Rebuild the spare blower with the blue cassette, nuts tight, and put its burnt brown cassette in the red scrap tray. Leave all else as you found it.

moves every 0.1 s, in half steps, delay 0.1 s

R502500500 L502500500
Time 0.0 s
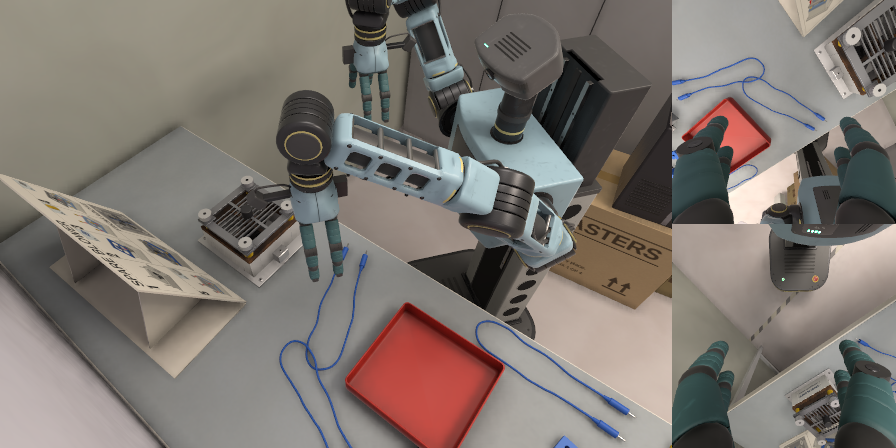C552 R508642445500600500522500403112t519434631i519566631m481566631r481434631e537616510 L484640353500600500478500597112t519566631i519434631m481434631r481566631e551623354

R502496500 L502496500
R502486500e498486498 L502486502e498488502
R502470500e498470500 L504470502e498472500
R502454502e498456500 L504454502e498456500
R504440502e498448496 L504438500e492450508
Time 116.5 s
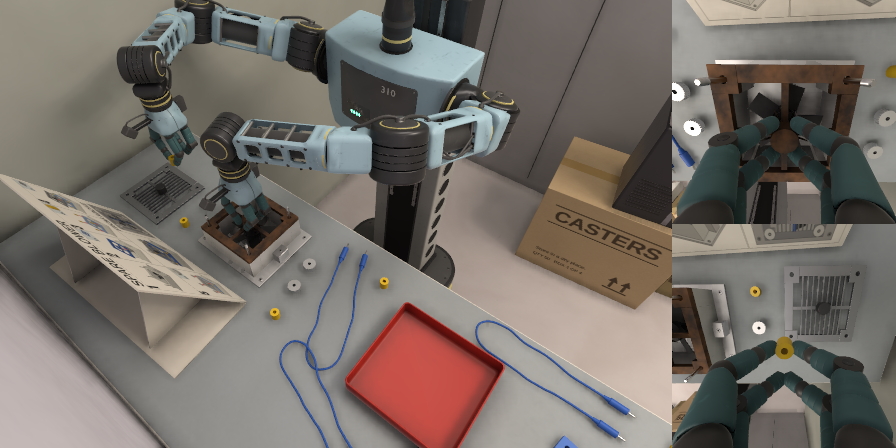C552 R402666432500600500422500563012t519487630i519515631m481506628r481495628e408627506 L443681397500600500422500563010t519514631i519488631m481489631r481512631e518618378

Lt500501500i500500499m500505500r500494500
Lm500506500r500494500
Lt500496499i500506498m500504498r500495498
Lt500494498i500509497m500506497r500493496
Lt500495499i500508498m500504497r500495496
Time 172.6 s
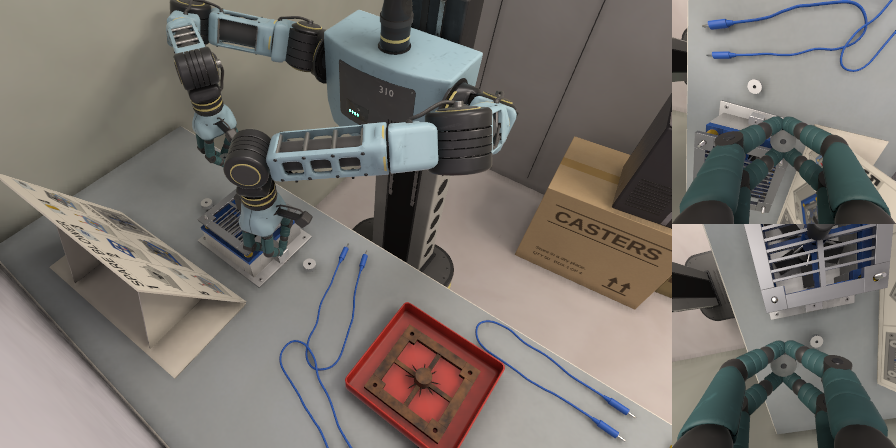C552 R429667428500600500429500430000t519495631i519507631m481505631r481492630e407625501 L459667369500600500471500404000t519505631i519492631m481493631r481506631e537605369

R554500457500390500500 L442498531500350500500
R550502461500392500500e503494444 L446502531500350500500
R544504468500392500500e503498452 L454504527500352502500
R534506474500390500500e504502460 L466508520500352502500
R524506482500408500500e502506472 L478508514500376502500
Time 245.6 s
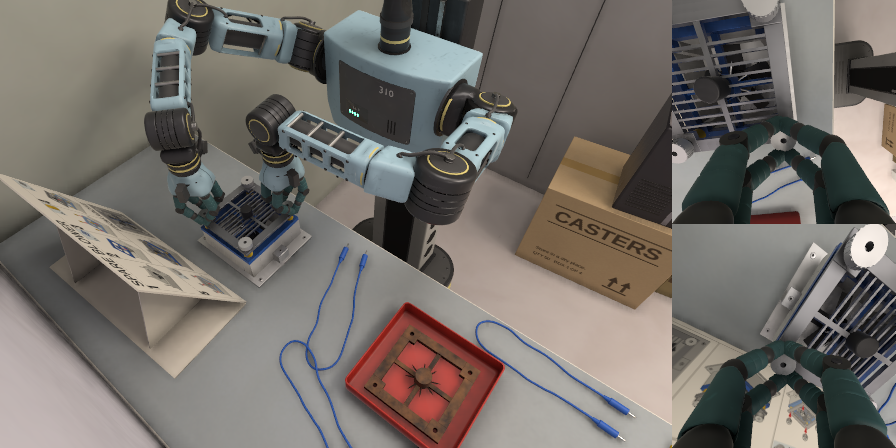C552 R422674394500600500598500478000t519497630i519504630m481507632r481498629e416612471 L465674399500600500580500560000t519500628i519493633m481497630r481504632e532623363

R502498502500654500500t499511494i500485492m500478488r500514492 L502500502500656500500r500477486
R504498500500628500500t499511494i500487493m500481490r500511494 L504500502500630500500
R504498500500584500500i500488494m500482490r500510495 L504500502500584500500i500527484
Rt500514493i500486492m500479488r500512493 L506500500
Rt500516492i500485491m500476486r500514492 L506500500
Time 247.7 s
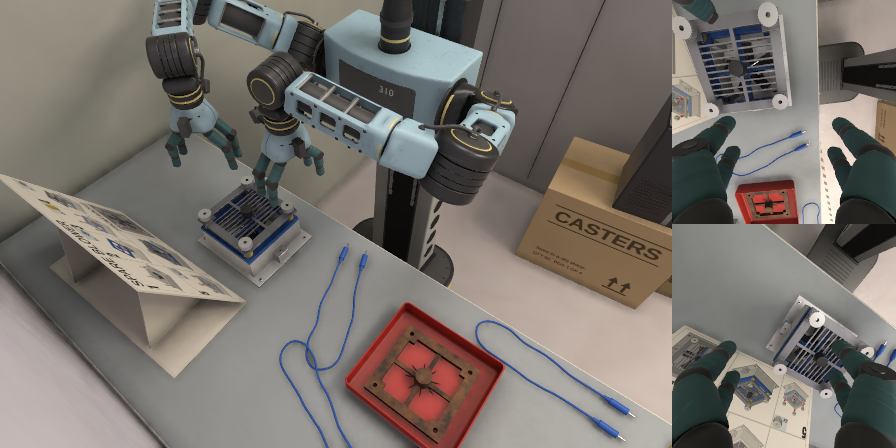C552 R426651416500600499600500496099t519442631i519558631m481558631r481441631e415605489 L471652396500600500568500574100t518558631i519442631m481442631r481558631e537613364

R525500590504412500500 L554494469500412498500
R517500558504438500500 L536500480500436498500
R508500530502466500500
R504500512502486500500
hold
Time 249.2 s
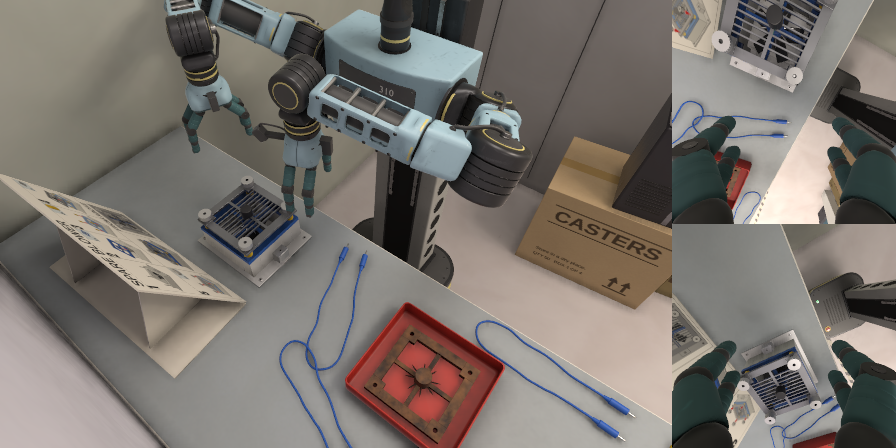C552 R430651430500600500590500543099t519442631i519558631m481558631r481441631e412611503 L479651391500600500526500596100t518558631i519442631m481442631r481558631e547611361

done
